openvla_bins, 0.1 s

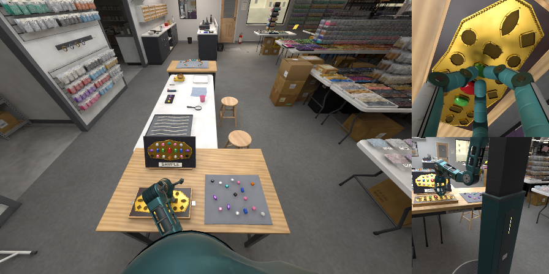R -205 339 754, 0 71 71, -4 71 -70, 11, tips 0 -13 153, 12 7 153, -13 7 153. Base. Head -19 45. Camera 833, 0 -71 -71

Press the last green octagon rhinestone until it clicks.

128 129 129 128 128 128 3 128 129 128 127 127 128 129 127 128 128 128 128 128 128
